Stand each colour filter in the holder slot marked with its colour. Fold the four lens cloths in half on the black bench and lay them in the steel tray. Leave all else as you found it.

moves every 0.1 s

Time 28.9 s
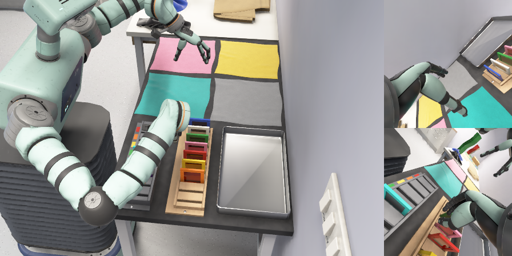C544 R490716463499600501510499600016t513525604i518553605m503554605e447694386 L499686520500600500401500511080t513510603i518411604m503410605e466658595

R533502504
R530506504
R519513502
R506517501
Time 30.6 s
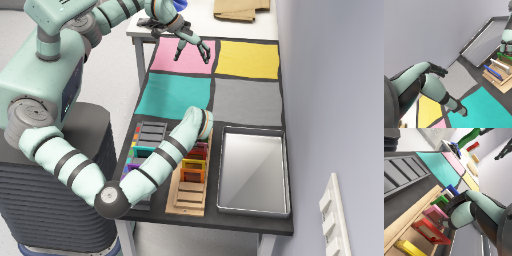C544 R503724464500600501510499599016t513525604i518553605m503554605e452699393 L499686520500600500401500511080t513510603i518411604m503410605e466658595

Rt499504500i500495500m500496500
hold
Rt500504500i500495500m500495500
Rt500504500i500495500m500495500
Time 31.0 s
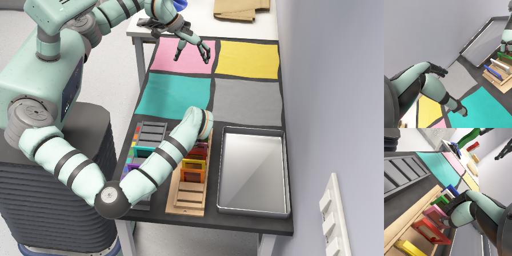C544 R503724464500600501510499599007t513529604i518548605m503549605e452699393 L499686520500600500401500511080t513510603i518411604m503410605e466658595

Ri500495500m500495500
Rt500504500i500494500m500495500
Rt500499500i500499499m500495500
R499499500t501506498i499495498m500499499
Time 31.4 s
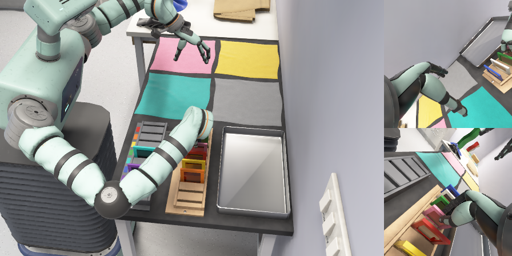C544 R503724464500600501510499599003t513528605i518545606m503544606e452699393 L499686520500600500401500511080t513510603i518411604m503410605e466658595

Rt501513495i499493496m501498498
Rt502519493i499490496m501497497
Rt502517494
hold
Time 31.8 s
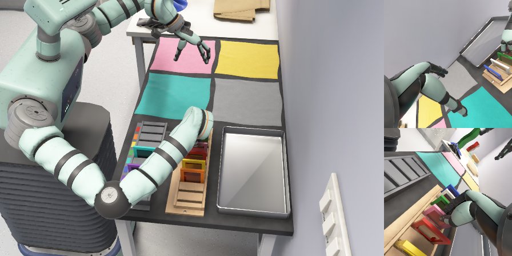C544 R503724464500600501510499599001t513532604i518545606m504546605e452699393 L499686520500600500401500511080t513510603i518411604m503410605e466659595

Rt502515494i499489495
Rm500495497
hold
R499497500
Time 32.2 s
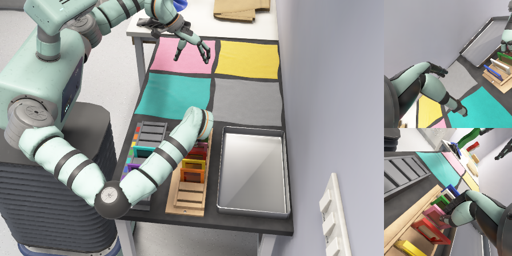C544 R503724464500600501510499599001t513532604i517545605m504545604e452699393 L499686520500600500401500511080t513510603i518411604m503410605e466658595

R499493500
R499486500
R499479500
R498470500
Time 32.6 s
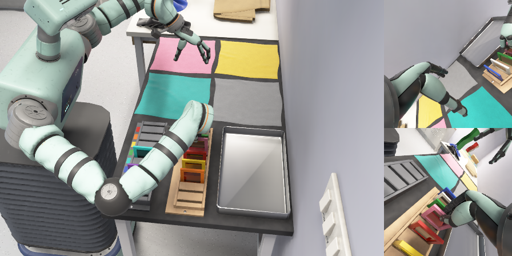C544 R503718464500600500510499599001t513532604i517545605m504545604e453696393 L499686520500600500401500511080t513510603i518411604m503410605e466658595

R498462499499500500500
R491463494
R480471487
R471481480
